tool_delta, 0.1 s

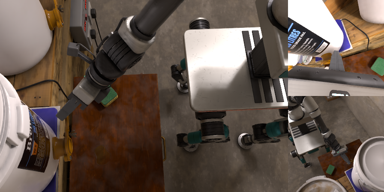R -219 726 199, -64 68 -34, 23 60 77, 0. Camera 1009, 0 95 33, 100 0 0

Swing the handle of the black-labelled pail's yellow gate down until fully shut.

R493510511
